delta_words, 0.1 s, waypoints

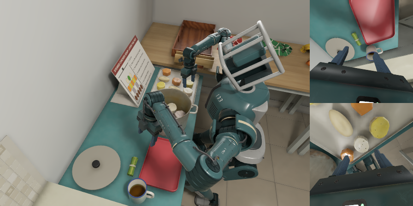R 247 882 1020, 12 98 -13, 70 1 72, 75. L -14 748 503, -13 98 -12, 63 -1 -77, 74. Base. Camera 985, 2 73 69, 100 -3 0

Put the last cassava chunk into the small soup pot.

R down 7 tipaway 0 L down 1 B500500500
